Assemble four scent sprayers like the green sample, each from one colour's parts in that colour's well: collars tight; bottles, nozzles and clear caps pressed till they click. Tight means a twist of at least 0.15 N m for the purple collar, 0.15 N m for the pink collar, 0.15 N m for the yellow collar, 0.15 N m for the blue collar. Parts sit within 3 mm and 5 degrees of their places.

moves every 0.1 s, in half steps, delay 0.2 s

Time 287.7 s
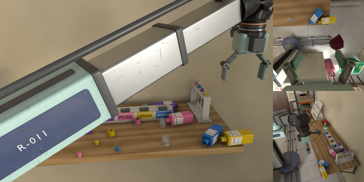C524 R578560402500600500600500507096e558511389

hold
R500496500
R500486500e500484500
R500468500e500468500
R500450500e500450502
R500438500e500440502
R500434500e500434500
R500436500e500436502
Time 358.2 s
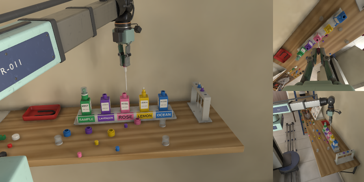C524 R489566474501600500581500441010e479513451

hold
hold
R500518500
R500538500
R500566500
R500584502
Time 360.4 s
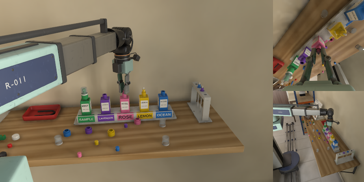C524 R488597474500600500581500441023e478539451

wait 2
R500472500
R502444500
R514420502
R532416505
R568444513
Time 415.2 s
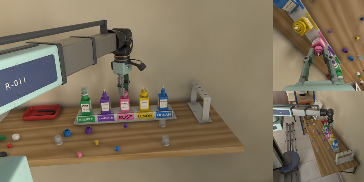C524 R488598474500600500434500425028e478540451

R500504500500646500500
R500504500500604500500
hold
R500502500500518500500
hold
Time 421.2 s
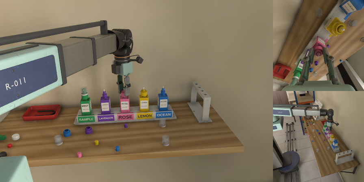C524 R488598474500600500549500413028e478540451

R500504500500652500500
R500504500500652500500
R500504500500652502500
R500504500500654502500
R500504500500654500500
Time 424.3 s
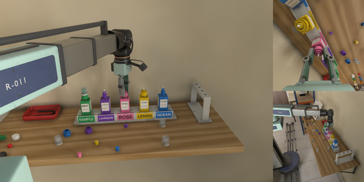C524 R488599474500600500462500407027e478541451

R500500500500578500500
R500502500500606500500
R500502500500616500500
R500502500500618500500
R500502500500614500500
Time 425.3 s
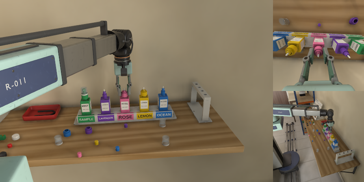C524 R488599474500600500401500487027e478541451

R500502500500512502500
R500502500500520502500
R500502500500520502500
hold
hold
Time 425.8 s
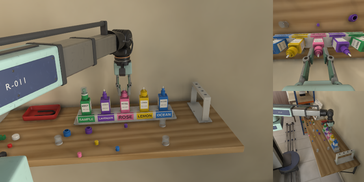C524 R488599474500600500400500495027e478541451

hold
R500502500500502500513
hold
hold
hold
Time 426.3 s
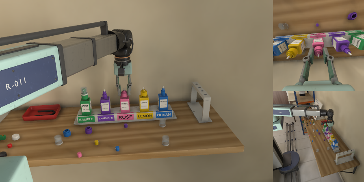C524 R488599474500600500400500497038e478541451

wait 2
R500470500
R498442500500496500500
R488420492500476500500
R474420481500448500500
R459438469500416500500
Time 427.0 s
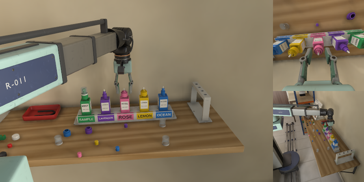C524 R488595474500600500400500497040e478538451

R445460463500392500500
R439480457500376500500
R437490457500370500503
R437494455500368500500
R435500455500370500500
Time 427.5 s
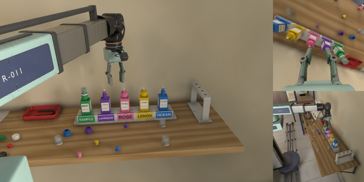C524 R478583467500600500425500434040e468527442

R435508455500370500500
R435518455500370500500
R437538455498370500500
R441560457498374500500
R447586463500388500500
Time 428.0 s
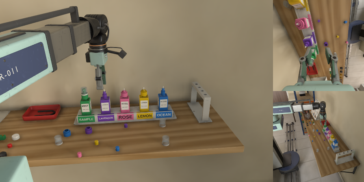C524 R465583458500600500501500400043e458528434

R455606469500404500500
R462620475500424500500
R470622479500438500500
R476606484500452500500
R482582488500464502500
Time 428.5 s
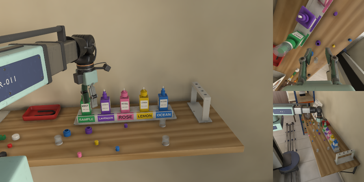C524 R453604450500600500575499434043e447547426

R488552492500478502500
R494528496500488500500
R498512498
hold
hold
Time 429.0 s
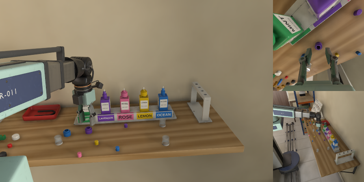C524 R450618448500600500588500452043e445557424

hold
hold
R500516500
R500534500
R500546500
R500544500
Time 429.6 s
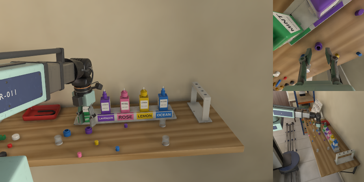C524 R450621448500600500588500452043e445559424

R500530500
hold
R500506500
hold
R500500500500500502460
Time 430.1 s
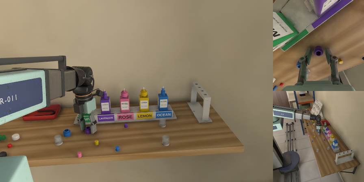C524 R450627448500600500588500452043e445564424

R500500500500500502460
R500500500500500500460
R500500500
R500500500500500500470
hold
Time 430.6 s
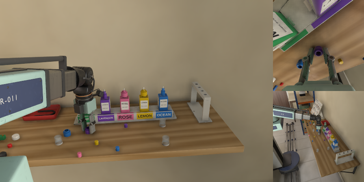C524 R450627448500600500588500452028e445564424

hold
hold
R500470500
R500438500500496500500
R504402504500482500500
R506382508500464500500
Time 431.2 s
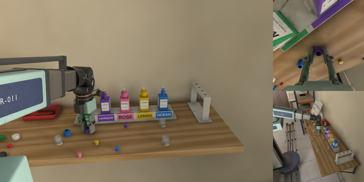C524 R450627448500600500588500452028e446564424

R510370514500448500500
R512368518500434500500
R516374524500416500500
R517384528500400500500
R519406532500384500500
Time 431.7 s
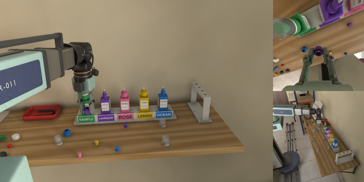C524 R452599450500600500598500482028e447539427

R521430534500374500500
R523456536500368500500
R525474539500366500500
R525486537500366500500
R523496536500366500500
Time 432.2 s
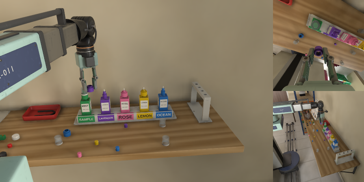C524 R456583457500600500577500564028e451527434

R523500536502368500500
R523504536502368500500
R523506536502366500500
R523510536500366498500
R521514534500372498500
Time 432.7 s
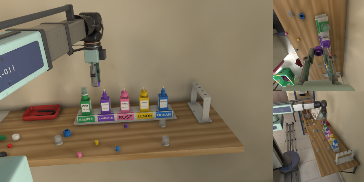C524 R462582465500600500490500600028e456526442

R521518532500382498500
R516524524500408500500
R512528516500438500500
R506524508500466500500
R502516504500482500500
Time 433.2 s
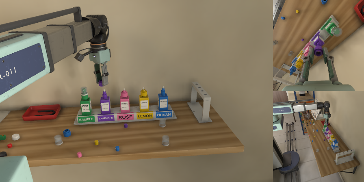C524 R466585471500600500422500562028e459529447

hold
R500502500
hold
hold
hold
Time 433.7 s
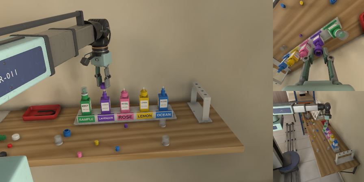C524 R466588472500600500413500549028e459532448

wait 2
R500518502
R500534502498500498500
R500540502
R500534502
R500526500
R500520500
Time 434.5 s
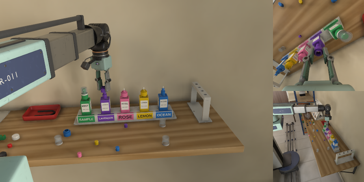C524 R466593473501600499413501549028e459535449

hold
hold
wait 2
R502504500502500502500
R502506500
R502508498
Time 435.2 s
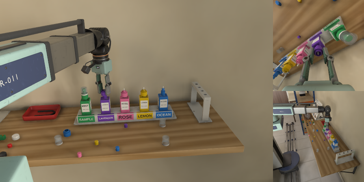C524 R466596473501600499413501549028e459539449

R500508500500508502500
R500506500500550500500
R500504500500598500500
R500504500500634500500
R500504500500648500500
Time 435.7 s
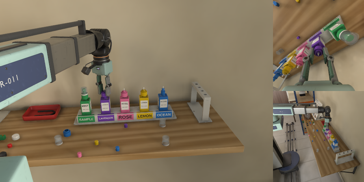C524 R467597473500600500421500561028e460540449

R500504500500652500500
R500504500500654500500
R500504500500654500500
R500504498500654500500
R500504500500654500500
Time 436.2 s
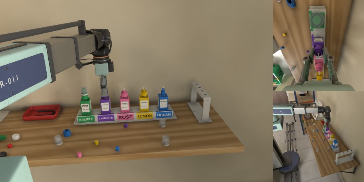C524 R467597473500600500515500599028e460540449

R500504500500654500500
R500504500500656500500
R500504500500656500500
R500504500500654500500
R500504500500654500500
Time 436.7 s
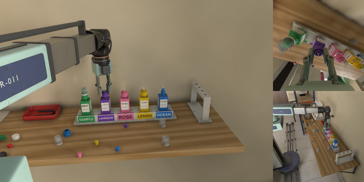C524 R466597473500600500592500540028e460540449

R500504500500654500500
R500504500500654500500
R500504500500654500500
R500504500500654500500
R500504500500654500500
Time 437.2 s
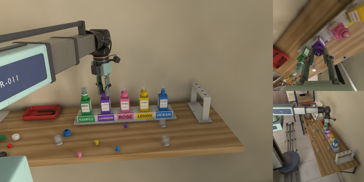C524 R466598473500600500575500434028e460540448

R500504500500654500500
R500504500500654500500
R500504500500654500500
R500504500500654500500
R500504500500646500500
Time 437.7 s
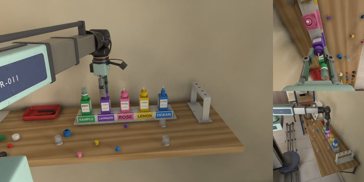C524 R466598473500600500474500403028e460540448

R500504500500604500500
R500504500500556500500
R500504500500520500500
hold
hold
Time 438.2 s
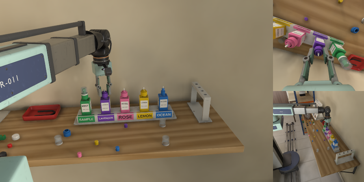C524 R466598473500600500408500460028e460540449

R500504500500550500500
R500504500500592500500
R500504500500590500500
hold
R500504500500518500500
